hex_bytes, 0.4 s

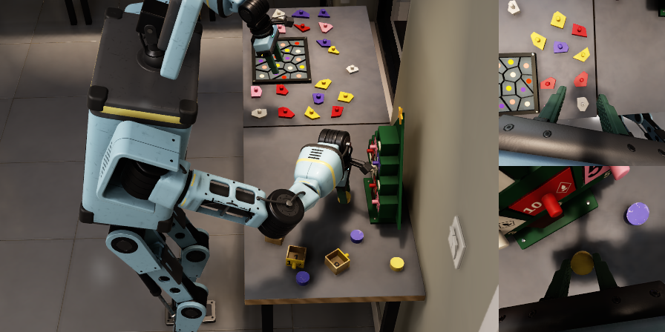R 231 1583 1329, 20 98 -5, -26 1 -97, 36. L 47 1437 1741, 33 94 -9, -25 0 -97, 51. Base. Camera 1639, -2 74 67, 100 3 0

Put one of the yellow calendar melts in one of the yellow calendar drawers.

865ACB74977080CA51B1680080080080080080089E800800800
